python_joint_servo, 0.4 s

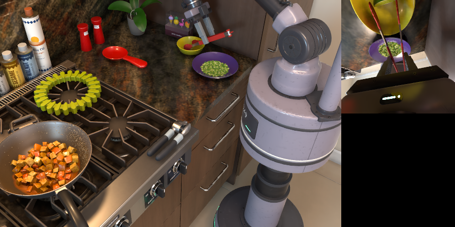R joints 63 64 57 -45 115 -48, 213 -428 1018, -36 46 -81, -79 -61 0, 39. Torso joints 241. Camera 555 896 1809, -10 -74 -67, -99 13 0
arm.servo_j([1.102, 1.112, 1.003, -0.784, 2.013, -0.832])
arm.gripper.move(0.039)
torso.move(0.241)

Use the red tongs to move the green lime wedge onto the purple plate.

arm.servo_j([1.102, 1.092, 1.004, -0.799, 2.040, -0.850])
arm.gripper.move(0.038)
